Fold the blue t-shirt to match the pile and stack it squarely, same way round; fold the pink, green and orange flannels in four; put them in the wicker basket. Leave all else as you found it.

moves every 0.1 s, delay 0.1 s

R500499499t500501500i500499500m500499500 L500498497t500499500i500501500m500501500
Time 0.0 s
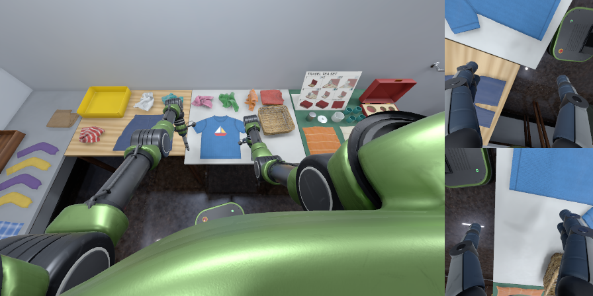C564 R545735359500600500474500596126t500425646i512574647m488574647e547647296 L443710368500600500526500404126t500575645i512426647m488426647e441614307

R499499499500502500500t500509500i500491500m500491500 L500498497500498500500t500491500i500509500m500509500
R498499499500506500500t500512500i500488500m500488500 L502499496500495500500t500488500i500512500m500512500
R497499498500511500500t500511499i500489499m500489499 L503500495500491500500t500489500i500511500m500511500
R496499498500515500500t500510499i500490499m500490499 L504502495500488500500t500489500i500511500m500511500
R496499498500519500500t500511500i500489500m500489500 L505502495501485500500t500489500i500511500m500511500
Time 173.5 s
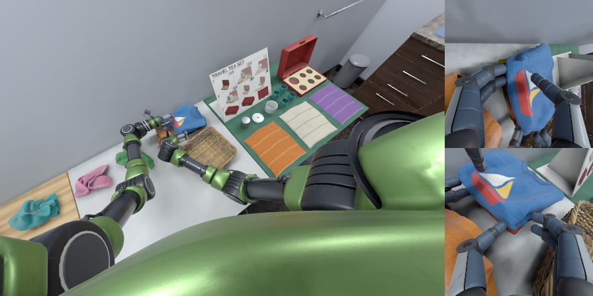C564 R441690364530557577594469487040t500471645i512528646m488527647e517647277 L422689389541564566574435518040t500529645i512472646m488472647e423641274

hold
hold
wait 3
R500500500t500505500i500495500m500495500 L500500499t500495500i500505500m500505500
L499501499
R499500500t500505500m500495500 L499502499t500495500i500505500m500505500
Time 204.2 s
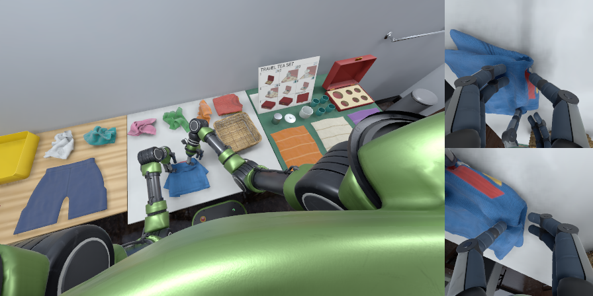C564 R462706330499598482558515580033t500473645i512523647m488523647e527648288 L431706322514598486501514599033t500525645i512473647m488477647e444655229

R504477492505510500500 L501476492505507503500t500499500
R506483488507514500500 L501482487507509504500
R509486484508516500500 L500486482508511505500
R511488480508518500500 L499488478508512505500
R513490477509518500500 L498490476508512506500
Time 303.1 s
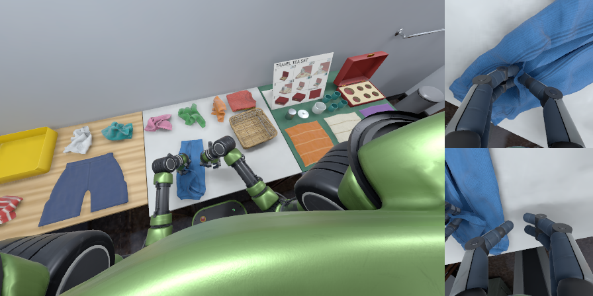C564 R485697318500600500600500509016t500482645i512516647m488516646e555655253 L448711318500600500557500582000t500506646i512492648m488492647e444654217

Li500507499m500506499
L500497499i500503499m500506500
L499495498m500506500
L498491498t500492497i500507497m500505498
L497489498t500481491i500516493m500513493
L497487498t500472483i500524488m500520488
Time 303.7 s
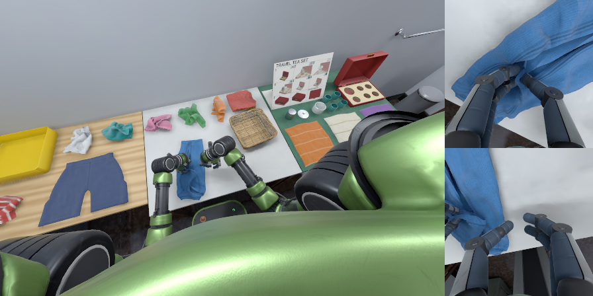C564 R485697318500600500600500509016t500482645i512516647m488516646e555655253 L447710318500600500557500582000t500507647i512494648m488495648e445654217

L497487498t500470480i500525486m500523486
L497489497i500525486m500522487
L498491498
hold
L500497499
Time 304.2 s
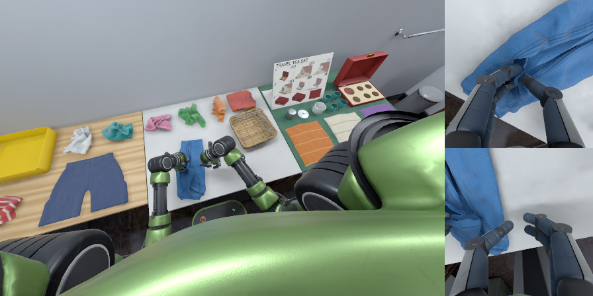C564 R485697318500600500600500509016t500482645i512516647m488516646e555655253 L446705317500600500557500582000t500505646i512496647m488496647e445654217

hold
hold
L497495498501501500500
L494491497502503499500
L489487496504505498500
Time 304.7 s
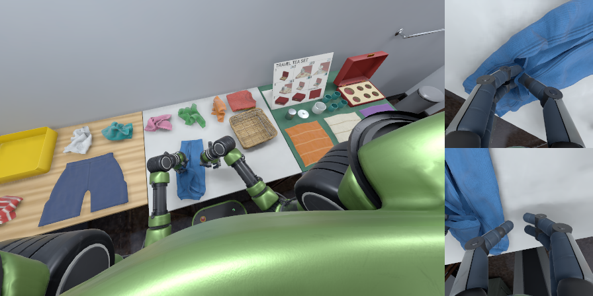C564 R485697318500600500600500509016t500482645i512516647m488516646e555655253 L445704317500600501558499581000t500505646i512496647m488496647e445654217

L486485495505507497500
L482486495506509497500
L479488494506510496500
L477493494506510496500
L475498494507511494500
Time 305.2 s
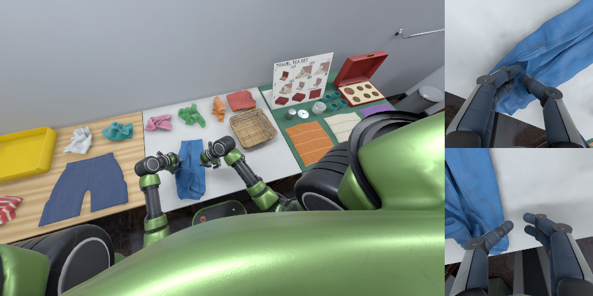C564 R485697318500600500600500509016t500482645i512516647m488516646e555655253 L438699315506599509568489573000t500505646i512496647m488496647e448654216

L474502494508511494500t500472482
L473504495508512493500
L473506495508512494500
L474507495508511494500
L476510495508510494500
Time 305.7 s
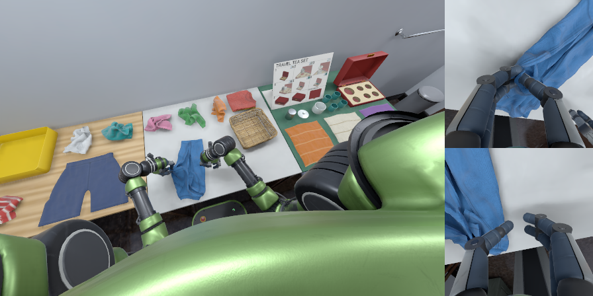C564 R485697318500600500600500509016t500482645i512516647m488516646e555655253 L427700314518597518577475559000t500504646i512496647m488495647e450654221

L477513496507510494500
L479517497507510495500
L480519498507510495500
L484520498506509497500
L487519498505508498500
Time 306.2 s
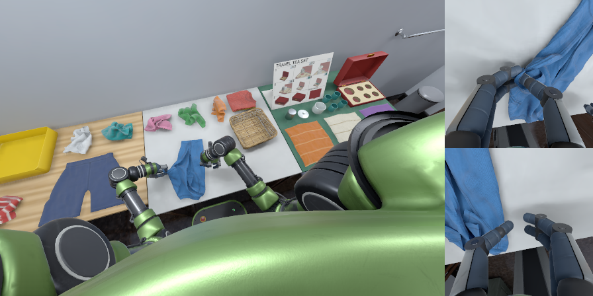C564 R485697318500600500600500509016t500482645i512516647m488516646e555655253 L418707313529593525582463544000t500504645i512496647m488496647e446655228

L491517499504506499500
L494514499503505500500
hold
hold
L500501499500500500500
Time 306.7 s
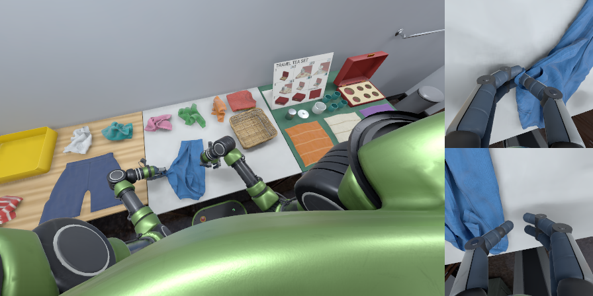C564 R485697318500600500600500509016t500482645i512516647m488516646e555655253 L415713313531591526584461537000t500504645i512496647m488496647e443655231

hold
hold
hold
R496500497t500498500i500503500m500503500
R490500495
R483501491500501500500t500498500
